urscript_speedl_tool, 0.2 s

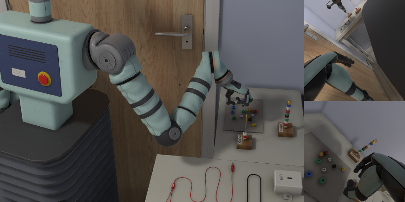R 263 1013 1407, 0 100 -1, 97 -1 -23, 12, tips 15 22 91, 14 57 92, 5 36 62. L -328 1021 1592, 0 100 0, -100 0 0, 81, tips 13 10 103, 18 -89 104, 3 -90 105. Base. Camera 1102, -2 57 82, 100 4 0

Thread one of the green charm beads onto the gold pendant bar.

speedl(in_tool([0.107, -0.039, 0.142, 0.03, 0.01, 0.06]), a=5) # right
rq_move(217) # right
set_thumb([0.000, 0.000, 0.000]) # right
set_index([0.000, 0.000, 0.000]) # right
set_middle([0.000, 0.000, 0.000]) # right
speedl(in_tool([0.000, 0.000, 0.000, 0.00, 0.00, 0.00]), a=5) # left
rq_move(0) # left
set_thumb([0.000, 0.000, 0.000]) # left
set_index([0.000, 0.000, 0.000]) # left
set_middle([0.000, 0.000, 0.000]) # left
set_base([0.000, 0.000, 0.00])
